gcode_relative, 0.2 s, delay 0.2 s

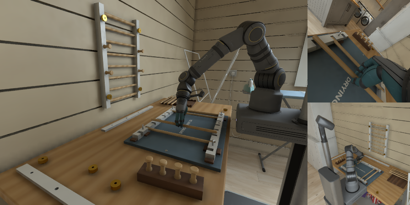R 394 313 53, -1 0 -100, 0 100 0, 7, tips 12 29 104, 17 49 105, 3 49 104. Base. Camera 211 922 309, 45 -86 -24, -88 -47 0

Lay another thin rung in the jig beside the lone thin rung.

G91 G1 X-1.4 Y-0.1 Z-4.2 A0.0 B1.2 C0.1 S0.0
